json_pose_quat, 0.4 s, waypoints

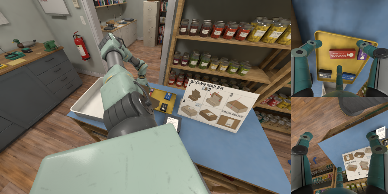R 452 -32 424, 0 0 -100, 0 100 0, 142, tips 0 -82 147, 71 41 147, -71 41 147. L 187 700 96, 0 0 -100, -7 100 0, 99, tips 0 57 147, 50 -29 147, -50 -29 147. Base. Head 75 47. Camera 46 80 699, 18 66 -73, 96 -27 0
{"right": {"position": [0.452, -0.032, 0.424], "rotation": [0.001, -0.001, -1.000, 0.000], "gripper": 0.142, "thumb": [0.000, -0.082, 0.147], "index": [0.071, 0.041, 0.147], "middle": [-0.071, 0.041, 0.147]}, "left": {"position": [0.187, 0.700, 0.096], "rotation": [0.002, 0.033, -0.999, 0.000], "gripper": 0.099, "thumb": [0.000, 0.057, 0.147], "index": [0.050, -0.029, 0.147], "middle": [-0.050, -0.029, 0.147]}, "base": [0.000, 0.000, 0.000], "head": [1.301, 0.820]}

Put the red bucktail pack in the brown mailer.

{"right": {"position": [0.451, -0.032, 0.425], "rotation": [0.001, -0.002, -1.000, 0.000]}, "left": {"position": [0.233, 0.691, 0.055], "rotation": [-0.001, 0.039, -0.999, -0.001], "thumb": [0.000, 0.056, 0.147], "index": [0.048, -0.028, 0.147], "middle": [-0.048, -0.028, 0.147]}}
